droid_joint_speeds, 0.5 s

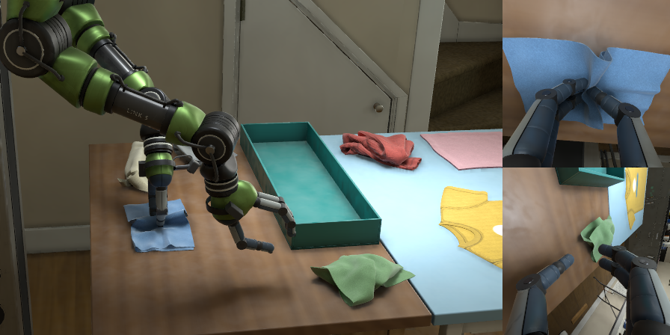R joints 18 -16 87 6 -65 -17, 433 -291 99, 74 0 -67, 67 -9 74, 36, tips 0 -27 145, 12 26 147, -12 26 147. L joints -50 -12 73 43 -35 112, 236 -33 18, 0 0 -100, 4 -100 0, 0, tips 0 9 146, 12 -6 147, -12 -5 147. Torso joints 835. Base. Camera 127 -1543 788, 18 90 -39, 98 -18 4

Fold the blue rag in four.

[0.00, 0.00, 0.00, 0.00, 0.00, 0.00, 0.72, 0.000, 0.000, 0.000, 0.000, 0.000, 0.000, 0.000, 0.000, 0.000, 0.02, -0.13, 0.38, -0.20, -0.21, 0.24, 1.00, 0.000, 0.000, 0.000, 0.000, 0.000, 0.000, 0.000, 0.000, 0.000, 0.000, 0.000, 0.000, 0.000]
